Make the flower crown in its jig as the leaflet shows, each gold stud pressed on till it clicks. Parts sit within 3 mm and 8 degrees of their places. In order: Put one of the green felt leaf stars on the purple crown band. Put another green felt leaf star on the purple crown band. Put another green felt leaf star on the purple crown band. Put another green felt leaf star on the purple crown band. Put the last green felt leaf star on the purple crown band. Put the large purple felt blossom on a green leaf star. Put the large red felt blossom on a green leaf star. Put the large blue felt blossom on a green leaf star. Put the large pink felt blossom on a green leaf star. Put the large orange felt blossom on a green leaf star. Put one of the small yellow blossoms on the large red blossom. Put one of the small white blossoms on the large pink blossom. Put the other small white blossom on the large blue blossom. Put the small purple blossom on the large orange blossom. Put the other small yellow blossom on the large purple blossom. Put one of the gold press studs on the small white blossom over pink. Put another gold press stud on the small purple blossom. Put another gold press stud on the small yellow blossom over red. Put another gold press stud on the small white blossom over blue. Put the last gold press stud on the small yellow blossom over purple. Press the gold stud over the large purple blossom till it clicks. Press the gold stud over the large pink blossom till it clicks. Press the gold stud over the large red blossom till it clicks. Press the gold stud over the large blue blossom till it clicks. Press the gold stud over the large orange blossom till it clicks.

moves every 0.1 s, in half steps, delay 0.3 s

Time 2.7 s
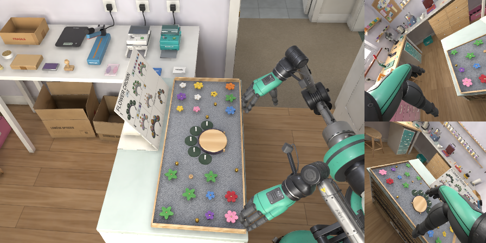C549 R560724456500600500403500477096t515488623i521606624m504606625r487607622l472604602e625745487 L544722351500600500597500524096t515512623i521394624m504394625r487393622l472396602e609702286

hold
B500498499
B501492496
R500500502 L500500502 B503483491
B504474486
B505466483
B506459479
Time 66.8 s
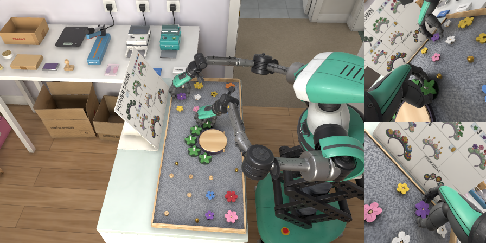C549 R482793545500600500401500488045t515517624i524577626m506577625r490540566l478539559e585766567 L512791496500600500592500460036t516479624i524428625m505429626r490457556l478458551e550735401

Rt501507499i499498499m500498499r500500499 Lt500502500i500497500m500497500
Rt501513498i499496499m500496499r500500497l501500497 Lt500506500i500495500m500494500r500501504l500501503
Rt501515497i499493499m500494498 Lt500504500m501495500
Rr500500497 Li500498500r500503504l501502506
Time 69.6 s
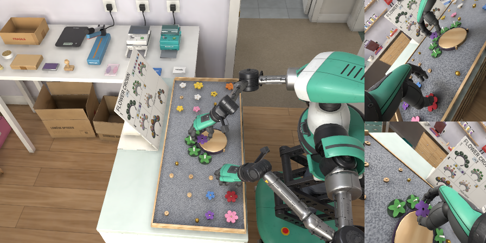C549 R505779461500600500400500507039t515519624i524573625m507574625r490542556l478542550e564762533 L530780407499600500585501447049t515485624i524421625m506421626r490460566l479461560e606745333

R509526473 L502522496
R503526488 L500514500
R502520496
R500510498
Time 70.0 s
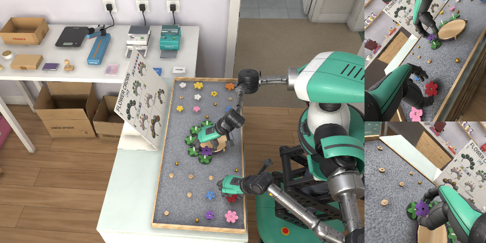C549 R508782449499600500401499511039t515519624i524573625m507574625r490542556l478542550e561755524 L532786400500600501584500446049t515485624i524421625m506421626r490460566l479461560e615747331

R500504500
hold
hold
hold
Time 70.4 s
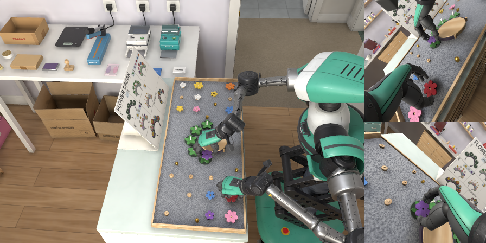C549 R508786448499600500401499511039t515519624i524573625m507574625r490542556l478542550e561757523 L532787400500600501584500446049t515485624i524421625m506421626r490460566l479461560e615747331

hold
R496498502500502500500
R492498504500504498500
R490498507
R492500504500502500500
hold
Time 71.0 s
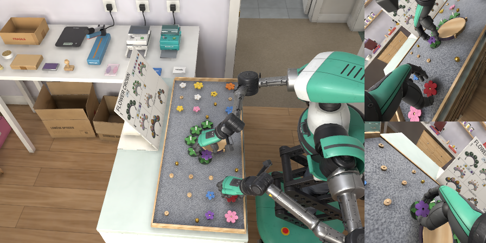C549 R507786448500600500401500511039t515519624i524573625m507574625r490542556l478542550e561757523 L532787400500600501584500446049t515485624i524421625m506421626r490460566l479461560e615747331

hold
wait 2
R500498502
hold
hold
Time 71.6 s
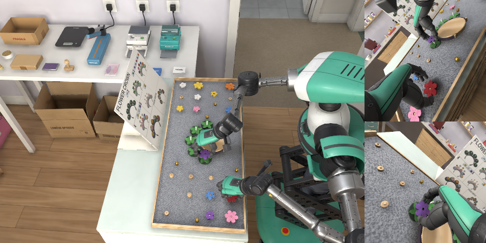C549 R506786449500600500401500513039t515519624i524573625m507574625r490542556l478542550e561757523 L532787400500600501584500446049t515485624i524421625m506421626r490460566l479461560e615747331

hold
R500500500 L500502500
R500502500 L498506500498502502500
R500504500 L498510498
R500504500 L500510500
R500504502 L500510500
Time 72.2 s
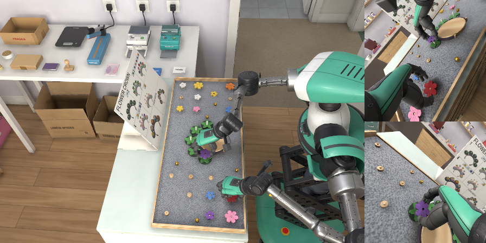C549 R506786449500600500401500513039t515519624i524573625m507574625r490542556l478542550e561757523 L532787400500600501584500446049t515485624i524421625m506421626r490460566l479461560e615747331

R502506502 L502510500
R502506500 L502510500
R500504500 L500510500
R500506500500502500500 L500508500
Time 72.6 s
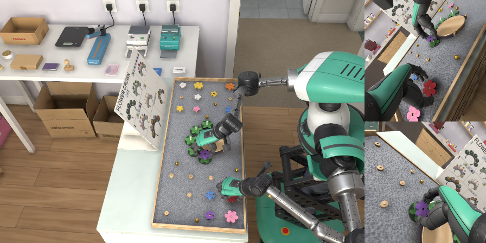C549 R506787449500600500401500513039t515519624i524573625m507574625r490542556l478542550e561758523 L531789400499600500583500445049t515485624i524421625m506421626r490460566l479461560e615748331

R500508500
R500508500500502500500
R500508500500504500500
R502508500
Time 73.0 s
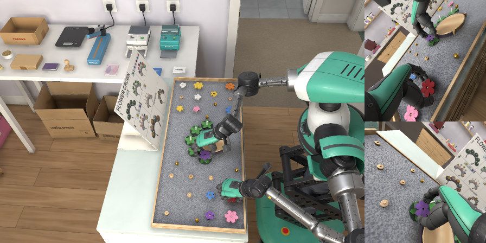C549 R506788449500600500401500513039t515519624i524573625m507574625r490542556l478542550e561758523 L531792400499600500583500445049t515485624i524421625m506421626r490460566l479461560e616748331

R502508500500504500500
R500506500
hold
hold
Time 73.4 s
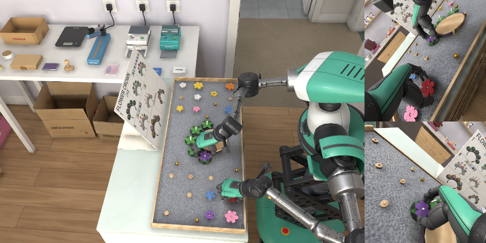C549 R506790449500600500401500515039t515519624i524573625m507574625r490542556l478542550e561759523 L531792400499600500583500445049t515485624i524421625m506421626r490460566l479461560e616748331

hold
Rt500507499i500497499m500496499 Lt500495500i500505500m500506499
Rt500501500i500499500m500499500
Rt500499500i500501500m500501500 Lt500495500i500505500m500506500
Rt500499500i500502500m500502500 Lt500501500i500501500m501500500
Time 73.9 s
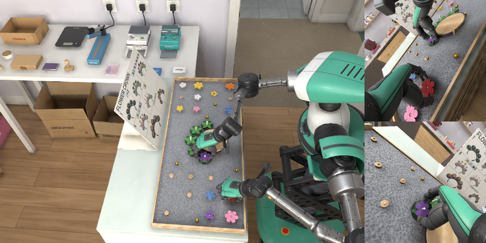C549 R506791449500600500401500517039t515519624i524573625m507574625r490542556l478542550e561760523 L531792400499600500583500445049t515485624i524421625m506421626r490460566l479461560e616748331

Rt500498500i500503500m500502500 Lt500495499i500503499m500502499r500500499l500499499
Rt500498500i500503500m500503500 Lt501489498i499505499m500505498r500500497l501500497
Rt500495500i500505500m500504500r500500503l500499503 Lt501485497i499507499m499507498l501500497
Rt500497500m500504500r500499504 Lr500500497l501499497
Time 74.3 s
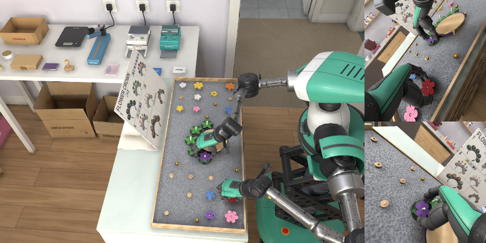C549 R506791449500600500401500517043t515517624i524575625m507576625r490542556l478542550e561760523 L531792400499600500583500445042t515482625i524425626m507425626r490460566l479461560e616748331

Rr500498507l501498506 Lt501486498i499508499m500508499r500500497l501500497
Ri499501500l501499503 Lr500500497l500500498
R500494502r500500504l501498503 L500492500m500508498r500500497l500500498
R500482502r500500502l501499503 L500480500t501491498i500505499m500505498r500500497l500500498
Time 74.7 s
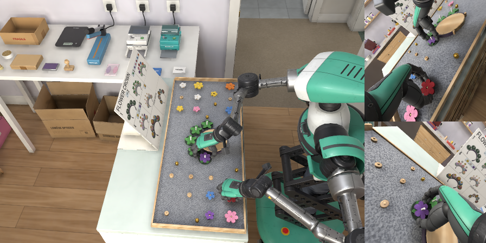C549 R506791449500600500401500517051t515513624i524580625m507580625r490541559l478541553e561760523 L531792400499600500583500445039t515480624i524426625m506426625r490460562l479460556e616748331

R507464510500496500500r500500502 L495460510500504500500l500499498
R513446523500488500500r500500502l500500502 L484442531500510500500r500499498l500499498
R523446547500480500500e507480560 L471444558500516498500
R536464572500476500500e519492589 L458462580500520498500
